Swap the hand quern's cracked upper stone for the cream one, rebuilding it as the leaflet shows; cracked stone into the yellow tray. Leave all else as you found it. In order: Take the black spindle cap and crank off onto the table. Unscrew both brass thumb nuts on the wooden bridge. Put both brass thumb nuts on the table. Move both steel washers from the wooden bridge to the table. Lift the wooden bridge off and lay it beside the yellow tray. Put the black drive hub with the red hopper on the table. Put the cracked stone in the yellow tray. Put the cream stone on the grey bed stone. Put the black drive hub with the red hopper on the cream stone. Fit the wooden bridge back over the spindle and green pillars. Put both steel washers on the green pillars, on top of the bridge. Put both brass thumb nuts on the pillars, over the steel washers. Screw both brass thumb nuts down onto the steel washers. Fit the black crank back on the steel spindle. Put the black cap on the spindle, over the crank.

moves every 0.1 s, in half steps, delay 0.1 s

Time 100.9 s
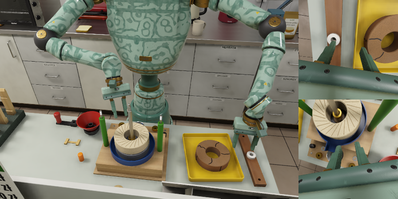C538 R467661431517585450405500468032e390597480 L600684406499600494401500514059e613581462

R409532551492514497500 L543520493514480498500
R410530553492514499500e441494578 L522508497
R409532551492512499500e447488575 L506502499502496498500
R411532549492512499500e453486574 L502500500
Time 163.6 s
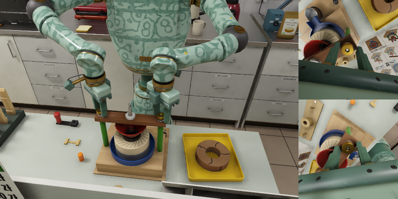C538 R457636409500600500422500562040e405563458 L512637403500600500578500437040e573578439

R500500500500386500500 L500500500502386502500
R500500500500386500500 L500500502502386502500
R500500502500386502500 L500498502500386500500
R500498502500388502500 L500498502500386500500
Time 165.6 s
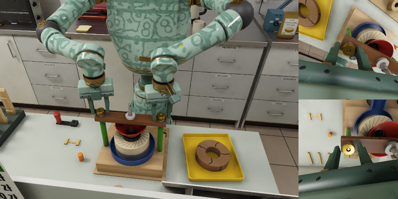C538 R457636409500600500597500526040e406583462 L512637403500600500403500475040e570557436

R500500502500388500500 L500500502500386502500
R500500502500388500500 L500500500500386502500
R500498500500394500500 L500500502500394500500
R500498500500432500500 L500498500500434500500
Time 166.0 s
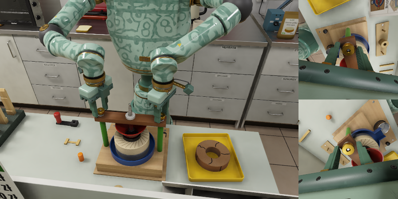C538 R457636409500600500537500593040e407588463 L512638402500600500463500407040e567550437

R500500500500474500500 L500498502500476500500
hold
R500498502500500500460 L500498502500500500460
hold
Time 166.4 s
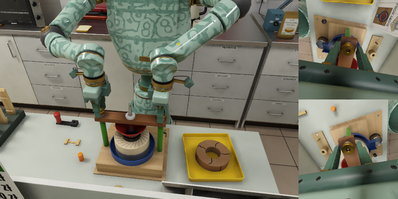C538 R457636409500600500517500599040e408588463 L512637403500600500482500402040e566550437

R500498502
hold
R500498502500508500500 L500498500500508500500
R500498502500548500500 L500498500500548500500
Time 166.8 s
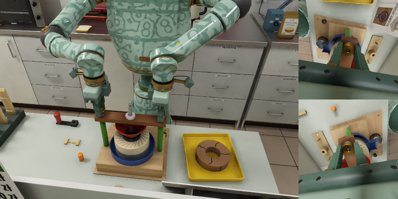C538 R457636409500600500517500598028e408588463 L512637403500600500482500402028e566550437

R500498502500590500500 L500498500500588500500
R500498502500610500500 L500498500500608500500
R500498502500612500500 L500498502500614500500e512520501
R500498502500614500500 L500498502500614500500
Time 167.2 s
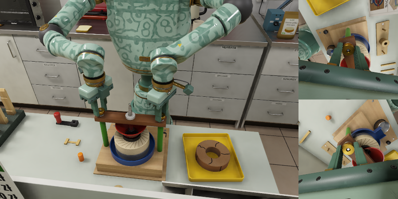C538 R457636409500600500573500569028e406585462 L512638402500600500427500432028e569555436

R500498502498614500500 L500498502498614500500
R500498500498614500500 L500498502498614500500
R500498500498614500500 L502498502498614500500
R498498500498614500500 L502498502498614500500
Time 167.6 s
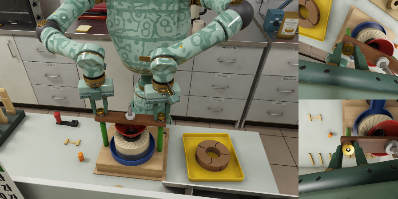C538 R457636409500600500600500492028e406581461 L511638402500600500400500509028e571560437

R498498500498614500500 L502498502498614500500
R498498500498614500500 L502498502498614500500
R498498500498614500500 L502498502498612500500
R498498500498614500500 L504498502498612500500
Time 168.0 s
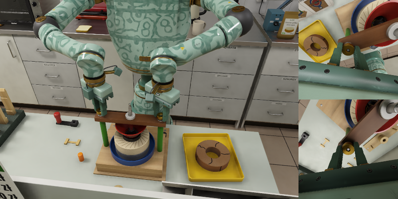C538 R457636409500600500561500421028e405577460 L511638403500600501440499580028e572566437

R498498502498614500500 L504498502498614500500e504516502
R498498502498614500500 L504498500498614500500
R498498502498614500500 L504498500498614500500
R498498502498614500500 L504500500498614500500
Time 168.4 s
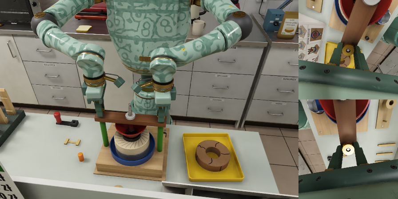C538 R457636409501600500482500402028e405573460 L511638403500600501518499598028e573570438

R498498502500614502500 L504500500496614500500
R498498502500612502500 L504500500496614500500
R500498502500612502500 L504500498496614500500
R500498504500614502500 L504500498496612502500
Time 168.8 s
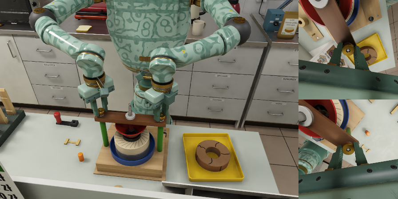C538 R457636409500600500415500447028e405569459 L511638403501600501585499552028e573574438

R500498504500614500500 L504500498496612502500
R500498504500614500500 L504500498498614502500
R500498504500614500500 L504500498498614502500
R500498504500614500500 L502500498498614502500e502514504
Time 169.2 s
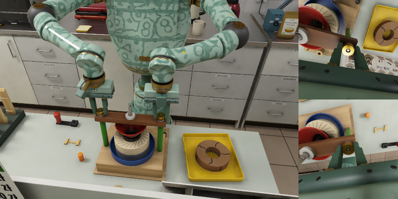C538 R457636409500600500404500528028e405565458 L511638403501600501596499472028e572578439

R502498504500614500500 L502500498498614502500
R502498504500612500500 L502500498498614502500
R502498504500606500500 L502500498498606504500
R502498504500568500500 L502500498500566502500
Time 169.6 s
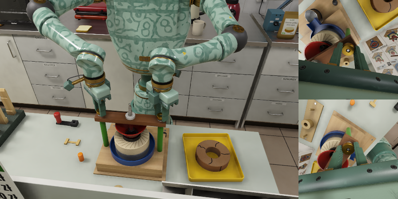C538 R457636409500600500455500589028e406561457 L512638403501600500544500410028e573581440

L502500500500526502500
hold
hold
R502498504500498500513 L502500500500498502513
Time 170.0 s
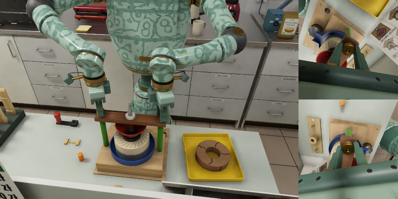C538 R457636409500600500475500597028e406560457 L512638403501600500524500403028e573582440

hold
R502498502
L498498502
R500500502500492500500 L498498502500492500500
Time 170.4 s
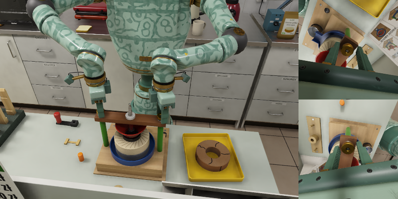C538 R457636409500600500474500597041e406560457 L512638402500600500525500403041e573582440

R500500502500454500500 L498498500500454500500
R500500502500412500500 L498500502500412500500
R500498500500390500500 L500498502502390500500
R500498500500386500500 L500498502502386500500
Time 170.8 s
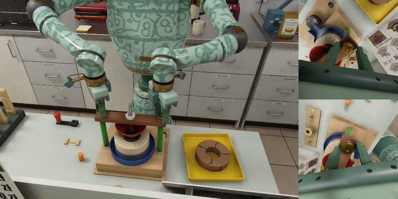C538 R457636409500600500436500577041e405563458 L512638403500600500563500422041e573580440

R500498500500386500500 L500498500500386500500
R500500502500388500500 L500500500500386502500
R500500502500388500500 L500498500500386502500
R500500500500386502500 L500500502500386500500
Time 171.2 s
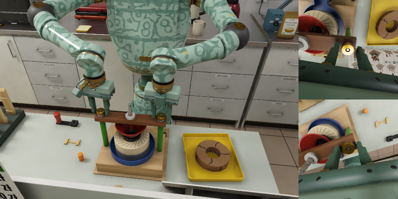C538 R457636409500600500400500505041e405568459 L512638402500600500600500495041e574576439

R498500500500386502500 L500498502500386500500
R498500502500386500500 L500498502502386500500
R500500502500386500500 L500498500502386500500
R500498500500386500500 L500500500502388500500e498474496
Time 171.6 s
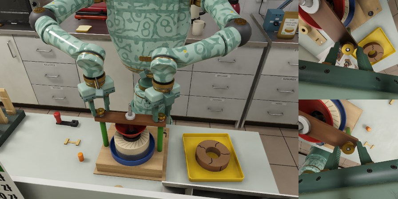C538 R457636409500600500430500429041e404572459 L512638403500600500571500571041e573572438

R500498500500386500500 L500500500500388500500
R500500502500388500500 L500498502500386500500
R500500502500386500500 L500498502500386502500
R500500502498386500500 L500498502500386502500
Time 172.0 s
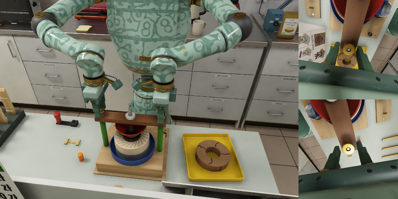C538 R457636409500600500495500400041e405575460 L512638402500600500506500600041e573568437

R500498500498386500500 L500500502502386500500
R500500500500386502500 L500498500502386500500
R500500500500386502500 L500498500500386500500
R500500502500386500500 L500498502500386500500
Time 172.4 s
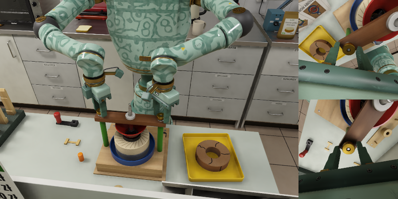C538 R457636409500600500578500438041e405580461 L512638402500600500422500563041e572563437

R500498502500388500500 L500500502500388502500e492472497
R500500502500388500500 L498498500500388502500
R500500500500386500500 L500498500500386500500
R500498500500386500500 L500498502502386500500
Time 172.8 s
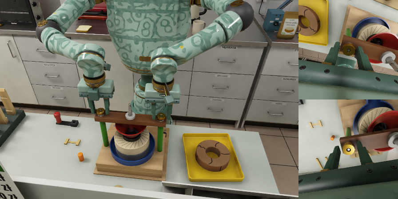C538 R457636409500600500599500515041e406584462 L512638402500600500401500485041e570557436

R500498502500386500500 L500500502500386502500
R500500502500386500500 L500498502500386502500
R500500502500386500500 L500498502500386500500
R500498500500394500500 L500498500500394500500
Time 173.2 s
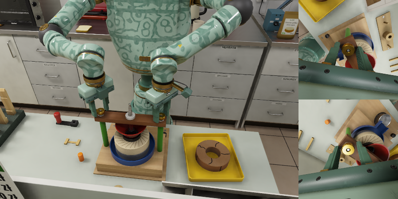C538 R457636409500600500555500584041e407588463 L512638403500600500445500417041e568552436

R500500500500432500500 L500500500500434500500
L500500502500476500500
hold
R500498502500500500460 L500498502500500500460
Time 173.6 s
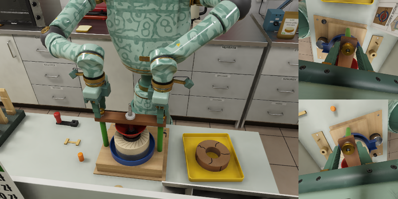C538 R457636409500600500517500599041e408589463 L512638403501600500482500402041e566550436

hold
hold
hold
hold
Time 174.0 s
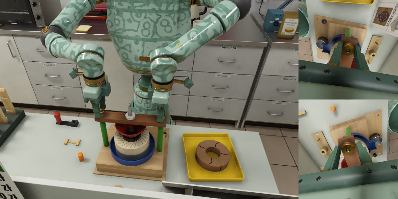C538 R457636409500600500517500599041e408589463 L512638403501600500482500402028e566550436

hold
hold
hold
R500500502500508500500 L500498500500508500500
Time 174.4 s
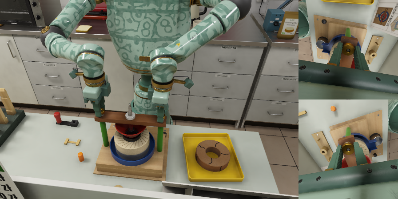C538 R457636409500600500517500599028e408589463 L512638403501600500482500402028e566550436

R500500502500546500500 L500498500500546500500
R500500502500588500500 L500500500500588500500e508516499
R500500502500610500500 L500500500500610500500
R500500502500614500500 L500500500500614500500
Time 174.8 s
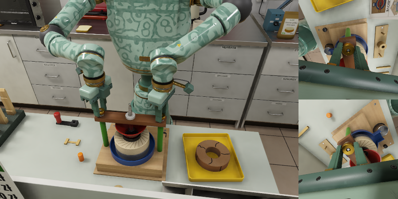C538 R457636409500600500565500576028e407586462 L512638403500600500434500425028e568553436

R500500502500614500500 L500498500500614500500
R500500500500614500500 L502498502500612500500
R500500500500614500500 L502498502498612500500
R500500500500614500500 L502498502498614500500
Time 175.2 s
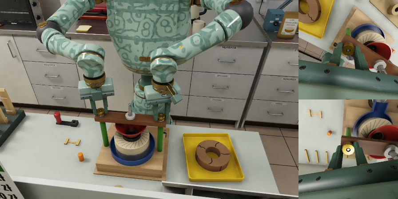C538 R457636409500600500600500503028e406583461 L511638403500600500400500498028e571559436

R498500500498614500500 L502498502498614500500
R498500500498614500500 L502498502498614500500
R498500500498614500500 L502498502498614500500
R498500500498614500500 L502498502498614500500e504516502
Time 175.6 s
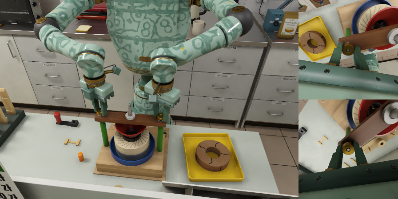C538 R458636409500600500569500428028e405579461 L511638403500600500431499573028e572565437

R498500500498614500500 L502498500498614500500
R498500500498614500500 L504498500498614500500
R498500502498614500500 L504500500498614500500
R498500502498614500500 L504500500498614500500
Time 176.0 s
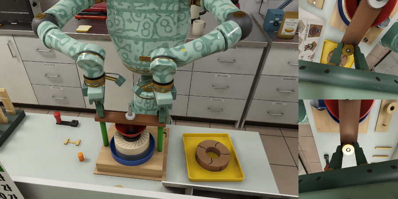C538 R458636409500600500493500400028e405575460 L511638403500600501508499600028e573569437

R498500502498614500500 L504500500496614500500
R498500502500614500500 L504500500496612500500
R498500502500614500500 L504500500496612500500
R498500504500614500500 L504500500496614500500
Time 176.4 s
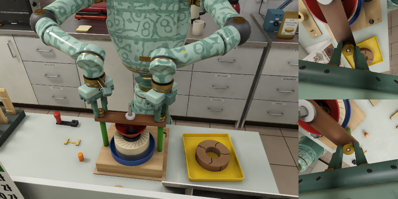C538 R457636409500600500421500439028e405571459 L511638403500600501579499561028e573573438

R500500504500614500500 L504500500496614502500
R500500504500612500500 L504500498496614502500
R500500504500612500500 L504500498496614502500
R500500504500614500500e503472496 L502500498498614502500e502514504
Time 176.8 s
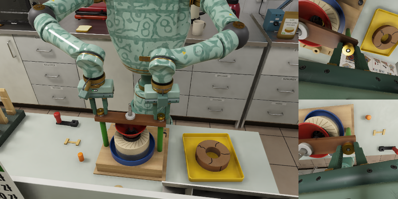C538 R457636409500600500401500517028e405567458 L511638403501600501598499482028e572578439

R500500504500614500500 L502500498498614502500
R502500504500614500500 L502500498498614502500
R502500504500614500500 L502500500498614502500
R502500504500606500500 L502500500498606502500
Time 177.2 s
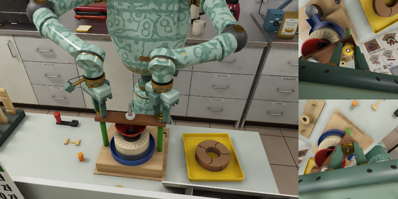C538 R457636409500600500447500585028e406561457 L511638403501600500552499415028e572581440

R502500504500566500500 L502500500500566502500
R502498504500526500500 L502500500500526502500
hold
hold
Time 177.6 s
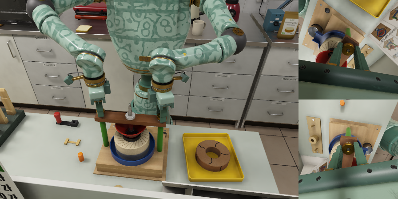C538 R457636409500600500475500597028e406560457 L511638403501600500524500403028e572582440

R502498504500498500513 L502500500500498502512
hold
R502498502
hold
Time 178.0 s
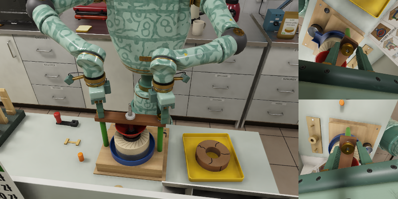C538 R457636409500600500475500597041e406560457 L512638402500600500525500403040e573582440

R500500500500492500500 L498498502500492500500
R500500502500458500500 L498498502500456500500
R502500502500420500500 L500498502500416500500
R500500500500400500500 L500498500500396502500
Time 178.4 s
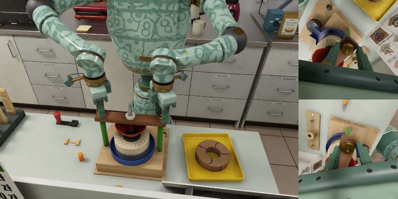C538 R457636409500600500447500585041e406562457 L512638403500600500553500415040e573581440

R500498500500396500500 L500500500502394502500
R500498500500396500500 L500500500502394500500
R500500502500396500500 L500500502500394500500
R498500502500398502500 L500498502500392500500
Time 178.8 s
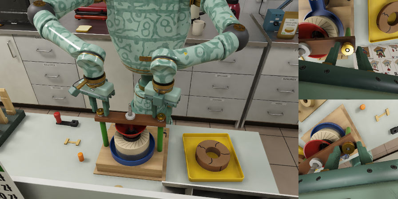C538 R457636409500600500406500534041e405565458 L512638402500600500595500468040e573579439

R500500502500398502500 L500498502500392500500
R500498500500396500500 L500498502502394500500
R500500500500396500500 L500498500502394500500
R498500500500398500500 L500498500500392500500e500476496
